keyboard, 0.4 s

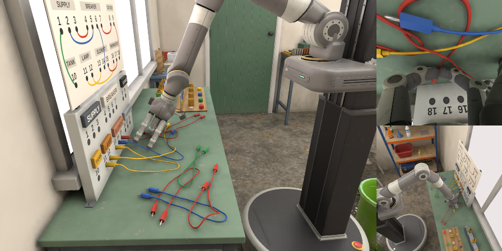R -181 472 967, -48 88 0, -16 -8 -98, 0, tips 0 -12 158, 30 121 160, 0 6 161, -30 114 166. Camera 479, -2 41 91, 100 4 0

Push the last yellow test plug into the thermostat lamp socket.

> d6 r12 w11 q2 index 0 -3 2 ring 0 -4 2
